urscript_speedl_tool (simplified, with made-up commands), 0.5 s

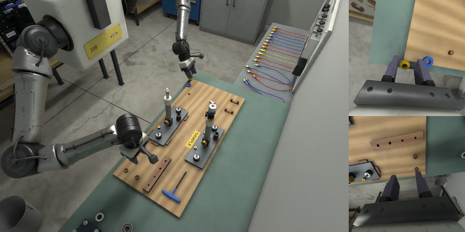R -150 705 391, 0 100 1, -52 1 -86, 40. L 96 813 1006, 39 88 -26, -49 -4 -87, 39. Base. Camera 865, -1 77 64, 100 1 0

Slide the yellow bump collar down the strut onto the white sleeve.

right: speedl(in_tool([0.000, 0.000, 0.000, 0.00, 0.00, 0.00]), a=5)
right: rq_move(146)
left: speedl(in_tool([-0.021, -0.004, 0.036, -0.12, 0.06, -0.12]), a=5)
left: rq_move(148)
set_base([0.000, 0.000, 0.000])
